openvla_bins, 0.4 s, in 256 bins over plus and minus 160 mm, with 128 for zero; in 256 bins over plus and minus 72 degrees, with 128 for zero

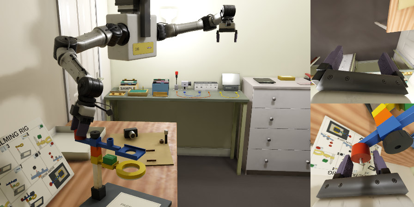R -296 103 1062, -29 95 11, 55 26 -79, 55. L 441 -390 1699, 0 98 20, -93 -8 36, 94. Base. Camera 691, 0 -96 -28

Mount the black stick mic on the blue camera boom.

129 125 128 128 128 128 165 128 128 128 128 128 128 255 128 128 128
